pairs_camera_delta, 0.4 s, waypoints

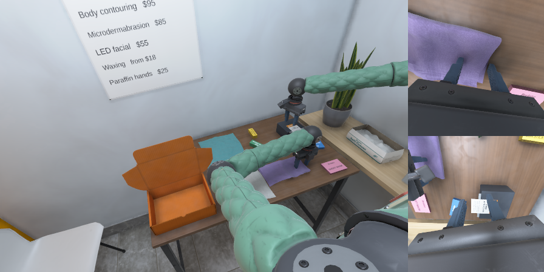R 486 -82 1084, 12 76 64, -54 -49 69, 43. L 526 154 1045, 9 77 63, 96 -24 15, 52. Base. Camera 856, -12 -76 -64

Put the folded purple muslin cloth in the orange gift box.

R: position x=+0 y=+0 z=+1 | L: position x=-1 y=+4 z=+3 rotation rx=-0.3 ry=-0.3 rz=+0.4 grip=-6 | base forward=+0 left=+0 turn_left=+0.0
